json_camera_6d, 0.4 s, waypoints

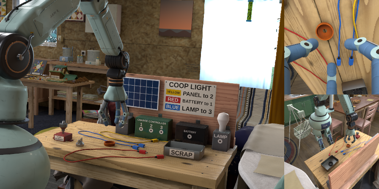R -109 112 1466, -5 99 15, 93 -1 37, 49, tips 0 -33 147, 28 16 146, -28 16 146. Base. Camera 431, 6 -99 -15
{"arm": {"position": [-0.109, 0.112, 1.466], "rotation": [-0.366, -0.156, 0.918, 0.929, -0.010, 0.369], "gripper": 0.049, "thumb": [0.000, -0.033, 0.147], "index": [0.028, 0.016, 0.146], "middle": [-0.028, 0.016, 0.146]}, "base": [0.000, 0.000, 0.000]}

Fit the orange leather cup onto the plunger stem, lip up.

{"arm": {"position": [-0.137, 0.119, 1.475], "rotation": [-0.178, -0.155, 0.972, 0.983, 0.025, 0.184], "gripper": 0.049, "thumb": [0.000, -0.033, 0.146], "index": [0.028, 0.016, 0.147], "middle": [-0.028, 0.016, 0.146]}, "base": [0.000, 0.000, 0.000]}
